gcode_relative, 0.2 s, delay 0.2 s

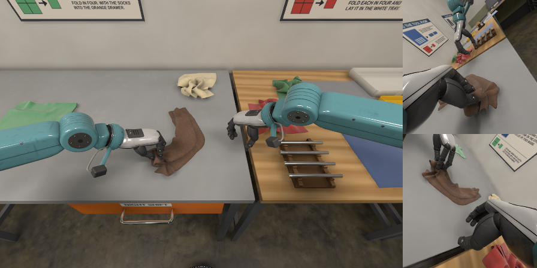R 510 -124 892, 0 0 -100, 71 71 0, 40, tips 15 19 124, 21 74 125, 4 74 125. L 469 135 870, 10 -19 -98, -47 86 -21, 0, tips 14 -36 125, 22 -50 126, 4 -49 125. Base. Head 0 49. Camera 163 0 1317, 66 0 -75, 0 -100 0

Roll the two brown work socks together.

T1 G91 G1 X0.0 Y0.0 Z0.0 A0.0 B0.0 C0.0 S40.0
T2 G91 G1 X-7.9 Y0.0 Z-2.8 A1.7 B0.9 C5.9 S0.0
